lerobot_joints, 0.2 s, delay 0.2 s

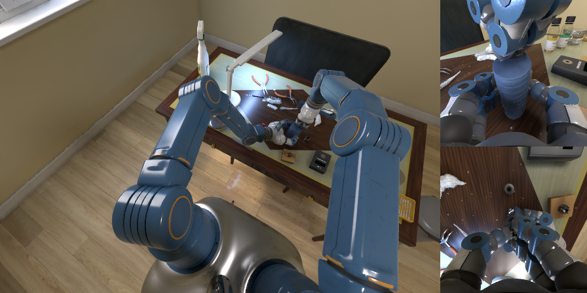R joints -16 77 -6 46 -15 63 -156, 625 -8 112, 1 0 -100, -100 3 -1, 0, tips 0 -15 115, 17 7 118, -16 7 118. L joints 21 81 14 87 114 44 -98, 610 9 42, 66 -71 -24, -73 -68 0, 33, tips 0 28 115, 16 -26 117, -15 -27 117. Torso joints 187. Camera 37 35 754, 42 26 -87, 52 -85 0
{"right_j1.pos": -15.8, "right_j2.pos": 77.0, "right_j3.pos": -6.2, "right_j4.pos": 45.9, "right_j5.pos": -15.0, "right_j6.pos": 62.7, "right_j7.pos": -156.4, "right_grip.pos": 0, "right_thumb_x.pos": 0.0, "right_thumb_y.pos": -15.3, "right_thumb_z.pos": 115.0, "right_index_x.pos": 17.1, "right_index_y.pos": 6.9, "right_index_z.pos": 118.0, "right_middle_x.pos": -16.4, "right_middle_y.pos": 6.8, "right_middle_z.pos": 117.8, "left_j1.pos": 21.4, "left_j2.pos": 80.7, "left_j3.pos": 13.7, "left_j4.pos": 86.5, "left_j5.pos": 113.7, "left_j6.pos": 44.3, "left_j7.pos": -98.4, "left_grip.pos": 29, "left_thumb_x.pos": 0.0, "left_thumb_y.pos": 28.3, "left_thumb_z.pos": 115.2, "left_index_x.pos": 15.7, "left_index_y.pos": -26.5, "left_index_z.pos": 117.1, "left_middle_x.pos": -14.6, "left_middle_y.pos": -27.4, "left_middle_z.pos": 117.4, "t1.pos": 186.9}

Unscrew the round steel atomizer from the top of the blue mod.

{"right_j1.pos": -15.9, "right_j2.pos": 77.0, "right_j3.pos": -6.3, "right_j4.pos": 46.0, "right_j5.pos": -14.9, "right_j6.pos": 62.8, "right_j7.pos": -156.1, "right_grip.pos": 18, "right_thumb_x.pos": 0.0, "right_thumb_y.pos": -24.5, "right_thumb_z.pos": 116.0, "right_index_x.pos": 15.0, "right_index_y.pos": 22.3, "right_index_z.pos": 118.1, "right_middle_x.pos": -15.4, "right_middle_y.pos": 19.1, "right_middle_z.pos": 116.8, "left_j1.pos": 21.4, "left_j2.pos": 80.9, "left_j3.pos": 13.7, "left_j4.pos": 86.3, "left_j5.pos": 113.7, "left_j6.pos": 44.2, "left_j7.pos": -98.3, "left_grip.pos": 16, "left_thumb_x.pos": 0.0, "left_thumb_y.pos": 10.7, "left_thumb_z.pos": 106.3, "left_index_x.pos": 13.9, "left_index_y.pos": -11.5, "left_index_z.pos": 111.0, "left_middle_x.pos": -15.2, "left_middle_y.pos": -10.6, "left_middle_z.pos": 110.2, "t1.pos": 186.8}
